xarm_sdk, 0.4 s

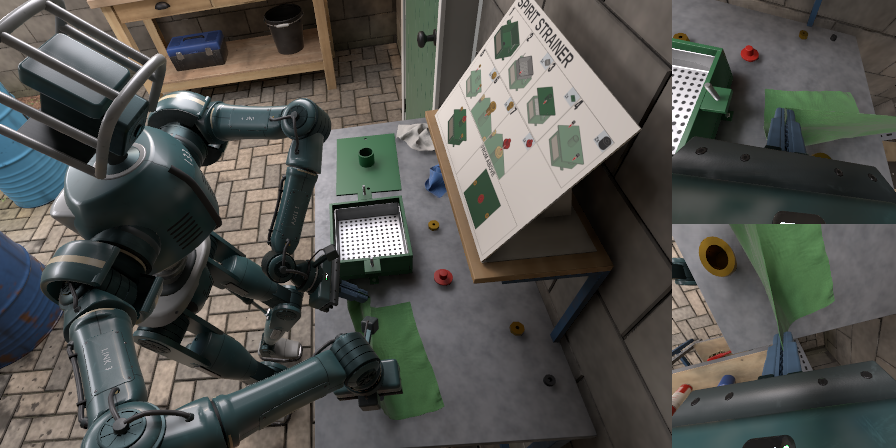R 511 -278 136, 10 5 -99, 98 17 11, 2. L 461 -65 120, 76 6 -64, 9 -100 1, 2. Base. Camera 571 -500 928, -19 61 -77, 98 13 -13
right.set_servo_cartesian([510.8, -278.3, 136.5, 173.8, -2.1, 100.0])
right.set_gripper_position(14)
left.set_servo_cartesian([460.6, -64.7, 119.8, 179.4, -49.9, 5.6])
left.set_gripper_position(14)
base.move(0.0, 0.0, 0.0)

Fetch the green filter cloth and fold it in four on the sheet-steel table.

right.set_servo_cartesian([533.2, -274.5, 124.7, 174.1, -1.8, 101.0])
right.set_gripper_position(0)
left.set_servo_cartesian([482.0, -61.7, 111.2, 179.1, -45.7, 7.0])
left.set_gripper_position(0)
